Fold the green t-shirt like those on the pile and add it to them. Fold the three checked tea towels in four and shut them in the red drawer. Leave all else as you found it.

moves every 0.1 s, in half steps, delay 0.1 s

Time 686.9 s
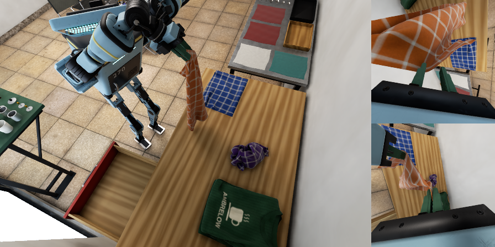C560 R496617386565576502573438471002e398620383 L499640421564575484460550576034e484618501

L500504534481488513500
L501508533478490516503
L501512533476490520500e523516551
L499514532475490521500
L499516532475490521500
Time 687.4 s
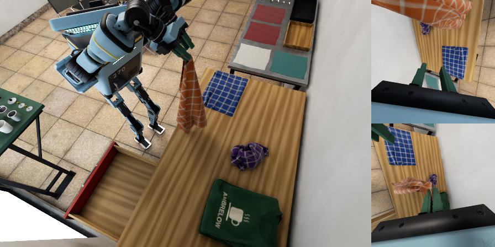C560 R496617386565576502573439471002e398620383 L498642431556580476444557559034e490622514

L501522530475490521503
L501526526474490523503
L501528526474488523500
L502528524474488523500
L501530523474490523500
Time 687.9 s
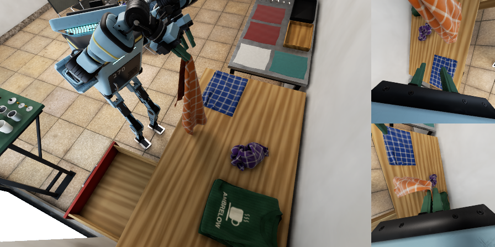C560 R496617386565576502573439471002e398620383 L498648439542582460426556538037e497631529

L500530520472490522500e509540559
L502532518472488522500e507542562
L500532517474490523500e504542560
L501532516474490523500e500542554
L502534514473492520500
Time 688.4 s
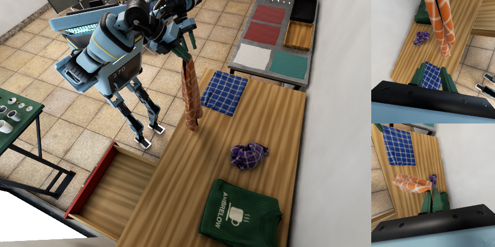C560 R496617386565576502573438471002e398620383 L498656445530576443413546515037e499643545

L505534514473494520500
L507534510474494518500
L509540509476494517500
L510540507477494515500
L510540507477496515500
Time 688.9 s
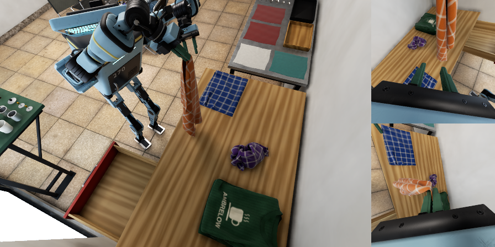C560 R496617386565576502573439471002e398620383 L500666448522565427405531499037e498656560

L510538507479496515500
L511536505481496513500
L508532503482496512500
L506528502486496509500
L504516501494498505500
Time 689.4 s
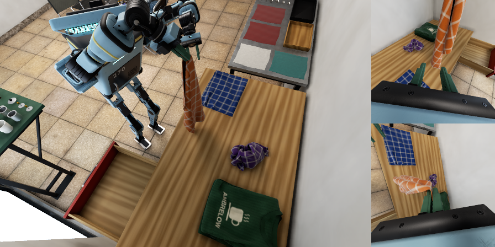C560 R496617386565576502573439471002e398620383 L502676449517552416402517490037e493665570

hold
hold
hold
hold
hold
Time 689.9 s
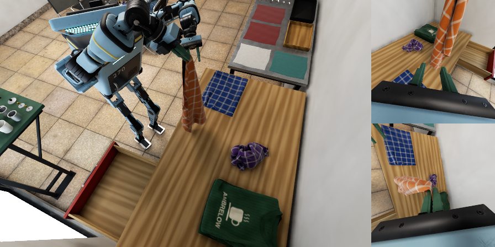C560 R496617386565576502573439471002e398620383 L503678449517550415402514489037e492666572

hold
hold
hold
hold
hold
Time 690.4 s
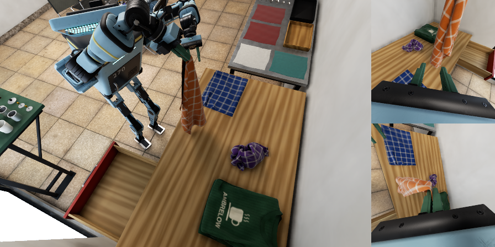C560 R496617386565576502573439471002e398620383 L503678449517550415402514489037e493666572

hold
hold
hold
hold
hold
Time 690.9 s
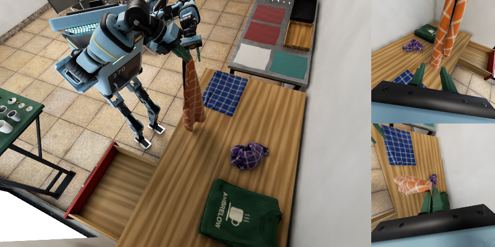C560 R496617386565576502573439471002e398620383 L503678449517550415402514489037e493666572

hold
hold
hold
hold
hold
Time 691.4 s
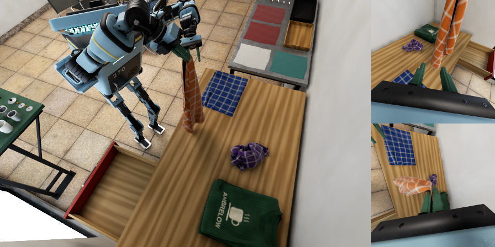C560 R496617386565576502573439471002e398620383 L503678449517550415402514489037e493666572

hold
hold
hold
hold
hold
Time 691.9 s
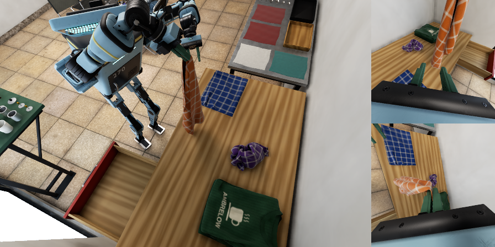C560 R496617386565576502573439471002e398620383 L503678449517550415402514489037e493666572

hold
hold
hold
hold
hold
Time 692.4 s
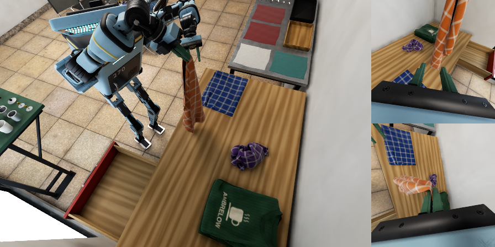C560 R496617386565576502573439471002e398620383 L503678449517550415402514489037e493666572

hold
hold
hold
hold
hold
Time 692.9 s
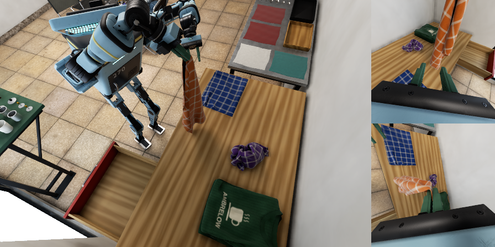C560 R496617386565576502573439471002e398620383 L503678449517550415402514489037e493666572

hold
hold
hold
hold
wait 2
R500488500507508500500
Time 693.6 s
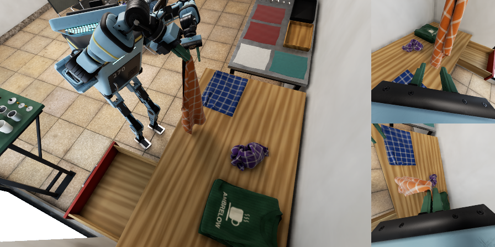C560 R496617386565576502573439471002e398620383 L503678449517550415402514489037e493666572

R500478500513516499500
R499484502517520500500
R500496500519522501500
R501500498522526501500
R501500498524528500500
